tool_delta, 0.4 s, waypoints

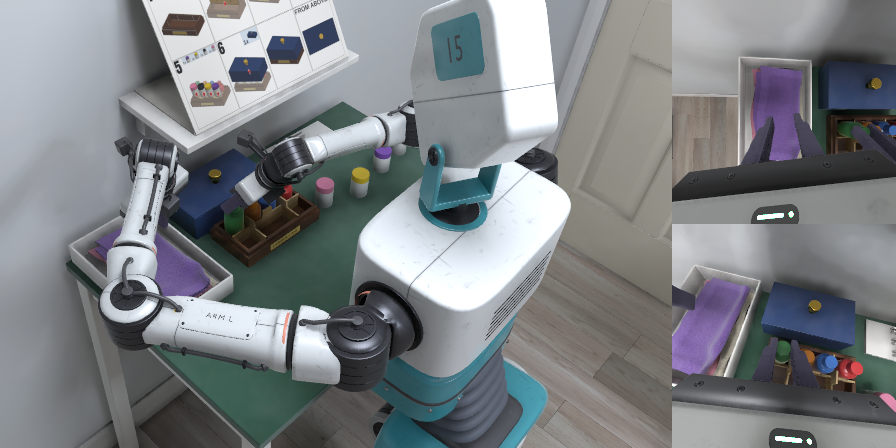R -133 1086 1140, -47 81 35, 60 0 80, 24. L -275 1052 1019, -16 95 28, 56 -15 82, 37. Base. Camera 1194, 5 70 71, 100 -8 0

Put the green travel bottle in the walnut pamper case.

R493500510500500500494 L500500500 B500500500
